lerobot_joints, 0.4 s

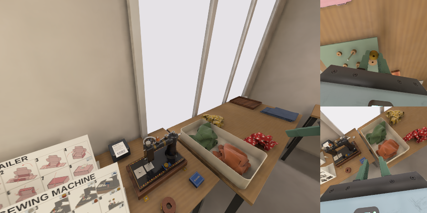R joints 132 96 -89 128 -86 77 22, 375 -409 1249, 66 17 -73, 24 -97 -1, 30. L joints 123 116 -128 50 -87 70 40, 9 835 877, 0 0 -100, 97 22 0, 24. Torso joints 509. Base. Camera 115 2 1465, 89 2 -45, 2 -100 0
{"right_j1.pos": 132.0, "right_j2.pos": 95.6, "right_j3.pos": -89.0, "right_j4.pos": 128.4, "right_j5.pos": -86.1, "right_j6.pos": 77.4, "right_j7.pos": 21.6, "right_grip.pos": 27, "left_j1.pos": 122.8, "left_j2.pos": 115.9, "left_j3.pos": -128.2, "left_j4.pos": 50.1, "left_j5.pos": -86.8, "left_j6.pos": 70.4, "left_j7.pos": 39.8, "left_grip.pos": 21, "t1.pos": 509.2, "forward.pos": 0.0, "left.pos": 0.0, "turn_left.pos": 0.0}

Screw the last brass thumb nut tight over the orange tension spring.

{"right_j1.pos": 132.2, "right_j2.pos": 95.6, "right_j3.pos": -88.8, "right_j4.pos": 128.5, "right_j5.pos": -85.9, "right_j6.pos": 77.6, "right_j7.pos": 21.7, "right_grip.pos": 27, "left_j1.pos": 112.6, "left_j2.pos": 117.1, "left_j3.pos": -109.8, "left_j4.pos": 70.3, "left_j5.pos": -92.8, "left_j6.pos": 79.9, "left_j7.pos": 56.4, "left_grip.pos": 12, "t1.pos": 508.3, "forward.pos": 0.1, "left.pos": -0.1, "turn_left.pos": 0.0}
